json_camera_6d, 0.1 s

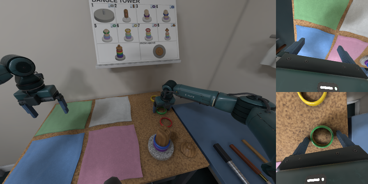R 156 118 692, -4 69 73, 98 -12 17, 92. L -376 87 446, 0 82 57, 98 -12 17, 110. Base. Head -12 35. Camera 1308, 0 -82 -57
{"right": {"position": [0.156, 0.118, 0.692], "rotation": [-0.202, -0.717, 0.667, 0.978, -0.118, 0.170], "gripper": 0.092}, "left": {"position": [-0.376, 0.087, 0.446], "rotation": [-0.207, -0.560, 0.802, 0.978, -0.119, 0.170], "gripper": 0.110}, "base": [0.000, 0.000, 0.000], "head": [-0.208, 0.609]}

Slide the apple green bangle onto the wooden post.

{"right": {"position": [0.156, 0.118, 0.692], "rotation": [-0.202, -0.717, 0.667, 0.978, -0.118, 0.171], "gripper": 0.088}, "left": {"position": [-0.376, 0.088, 0.446], "rotation": [-0.207, -0.560, 0.802, 0.978, -0.119, 0.170], "gripper": 0.110}, "base": [0.000, 0.000, 0.000], "head": [-0.208, 0.611]}
